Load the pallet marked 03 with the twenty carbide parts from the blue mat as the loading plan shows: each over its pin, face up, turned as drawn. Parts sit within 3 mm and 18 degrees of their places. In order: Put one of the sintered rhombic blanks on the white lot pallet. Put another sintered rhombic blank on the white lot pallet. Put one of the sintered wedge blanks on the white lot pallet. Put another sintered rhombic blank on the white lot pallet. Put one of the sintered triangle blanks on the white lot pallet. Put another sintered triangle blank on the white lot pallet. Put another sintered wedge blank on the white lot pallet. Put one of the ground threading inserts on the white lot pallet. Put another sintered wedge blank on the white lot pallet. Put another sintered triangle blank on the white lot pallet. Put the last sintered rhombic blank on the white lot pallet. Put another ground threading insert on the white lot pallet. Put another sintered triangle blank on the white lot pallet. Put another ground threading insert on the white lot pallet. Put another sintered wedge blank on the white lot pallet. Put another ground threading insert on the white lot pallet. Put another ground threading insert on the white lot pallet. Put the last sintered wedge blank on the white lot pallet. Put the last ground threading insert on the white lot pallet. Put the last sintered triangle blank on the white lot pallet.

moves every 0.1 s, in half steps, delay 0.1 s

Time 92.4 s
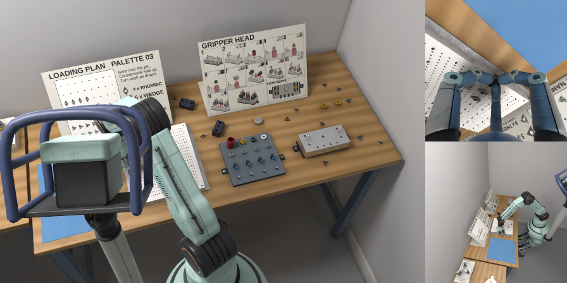C556 R420843454500600500465500594011t500485632i511506632m488506632e458719407

R588506492500574500500
R562508495500554498500
R532512498500528498500
R512514499
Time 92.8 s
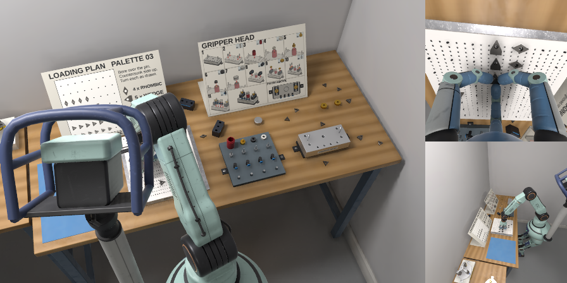C556 R439844452499600500521500598011t500485632i511506632m488506632e468714406

R502512500
R500506500
hold
hold
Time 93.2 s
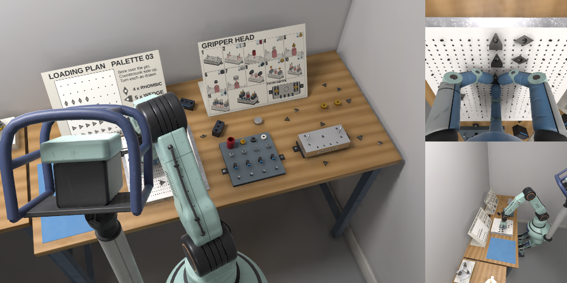C556 R441846452500600500525500597011t500485632i511506632m488506632e468714407

hold
R500506502
R500510504
R500512504
R500512502
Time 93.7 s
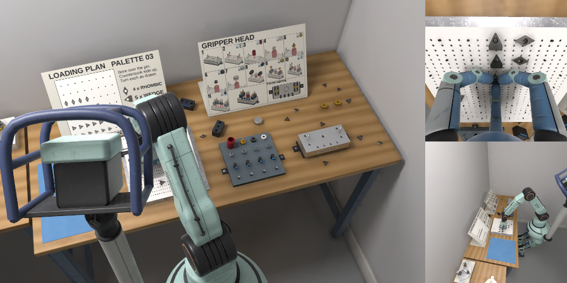C556 R441847452500600500524500597011t500485632i511506632m488506632e467715408

R500508500
R500504500500502500500
hold
R500504500i495496496m505498498
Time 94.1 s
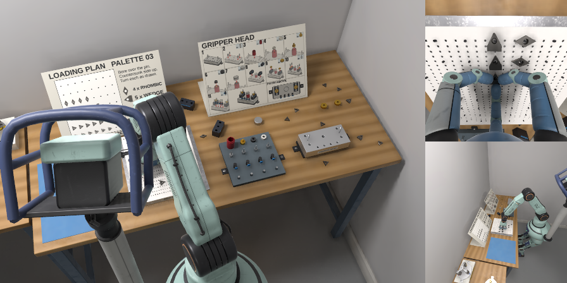C556 R441849453500600500525500597011t500486632i511506632m488507632e467716409

hold
hold
R500500500
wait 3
Rt500502498i497497497m503499498
R500502500t500501500i499500500m501500500
R500504500t500498500i502501500m498501500
Rt500496500i504502500m496502500
Rt500491500i508505500m492505500
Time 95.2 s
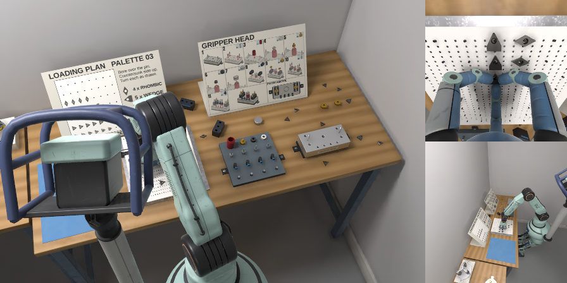C556 R441849453500600500525500597013t500485632i511506632m488507632e467716408

Ri508505500m492505500
Ri506503501m492505501
Rm493503502
R500500500t500500501
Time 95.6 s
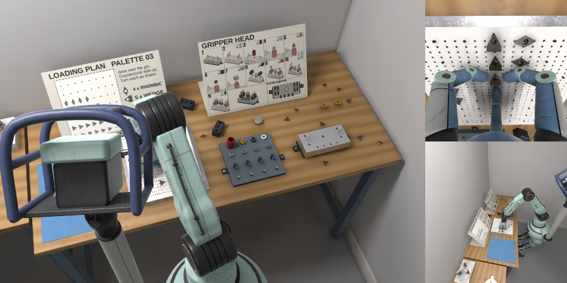C556 R441849453500600500525500597029t500477632i519511632m482511631e467716409

R502498500m494503503
R502494500
R502486500
R510480500500498500500m499500501
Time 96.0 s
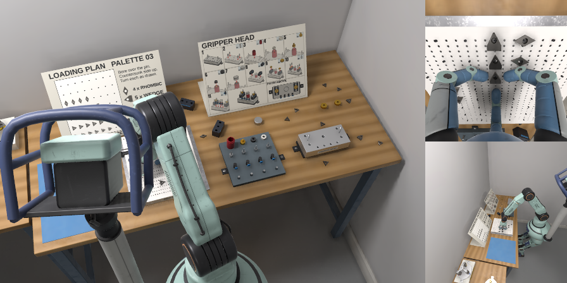C556 R441847453500600500525500597033t500477633i520511632m477514633e467715408

R534480500500496500500m502498500
R564482501500494500500m503498499
R596484505500490500500
R618490504498488500500m502499499
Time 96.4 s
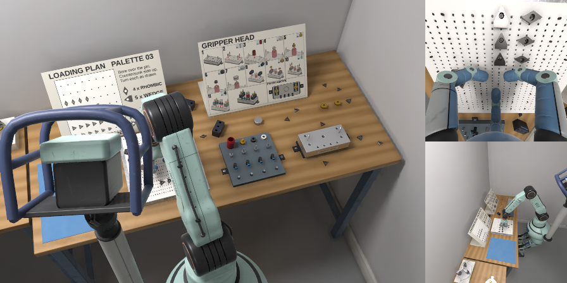C556 R454843453500600500520500598031t500477633i520511632m479512633e475711405

R626494504498488498500
R628496504500488498500
R628498504500488498500
R628498504500488498500
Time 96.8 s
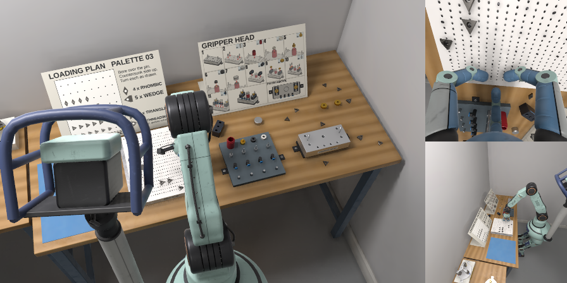C556 R478842454499600500512500599031t500477633i520511632m480511632e484709405

R628498504500488498500
R628498502500488498500
R628498502500486498500
R626498504500486496500
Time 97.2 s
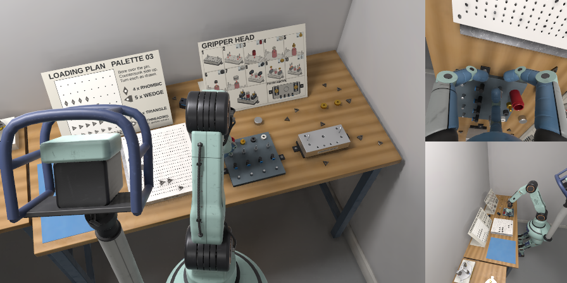C556 R506842455499600500503500600030t500477633i520511632m480511632e496708405

R628498504500488496500
R628500504500488498500
R628500504500488498500
R628498504498488498500
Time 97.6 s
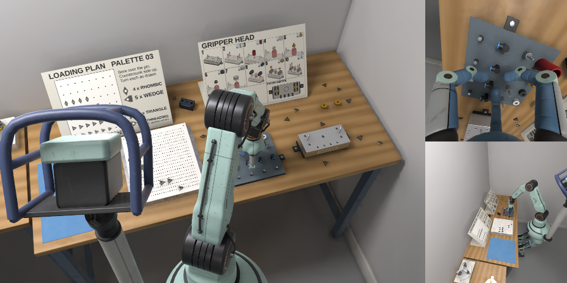C556 R534841456499600500493500600030t500477633i520511632m480511632e508711407

R626498504498488498500
R626498504500488496500
R628498502500486496500
R628500502500486498500
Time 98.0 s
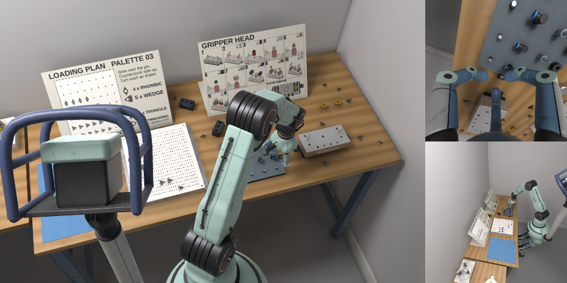C556 R561841457499600500483500599030t500477633i520511632m480511632e522716409

R628502504500488498500
R624508504500488498500
R622522504500488498500
R604534503500490498500
